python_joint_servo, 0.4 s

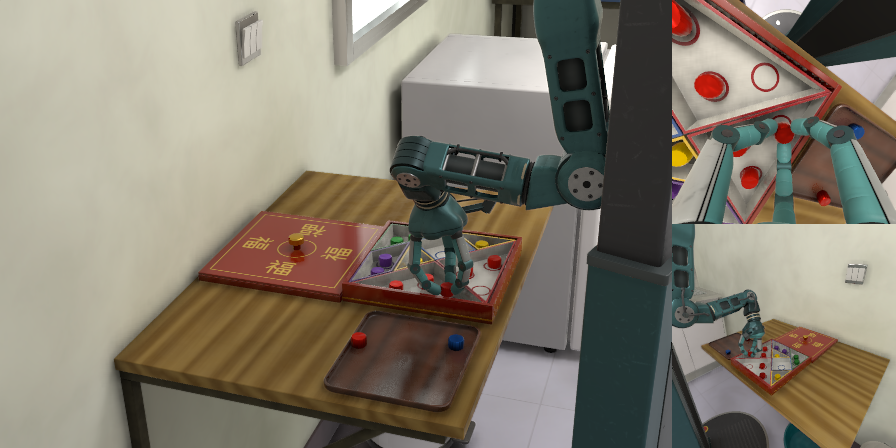R joints -18 -20 116 -34 -104 -100, 220 1 44, -22 5 -97, -30 94 12, 21, tips 0 -18 152, 16 9 152, -17 10 152. Torso joints 804. Base. Camera -495 1176 820, 57 -70 -43, -79 -61 -4
arm.servo_j([-0.322, -0.354, 2.023, -0.599, -1.807, -1.746])
arm.gripper.move(0.021)
arm.move_thumb(0.000, -0.018, 0.152)
arm.move_index(0.016, 0.009, 0.152)
arm.move_middle(-0.017, 0.010, 0.152)
torso.move(0.804)
base.move(0.000, 0.000, 0.000)

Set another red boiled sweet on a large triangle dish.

arm.servo_j([-0.333, -0.355, 1.990, -0.600, -1.784, -1.714])
arm.gripper.move(0.006)
arm.move_thumb(0.000, -0.012, 0.150)
arm.move_index(0.008, 0.005, 0.149)
arm.move_middle(-0.010, 0.006, 0.149)
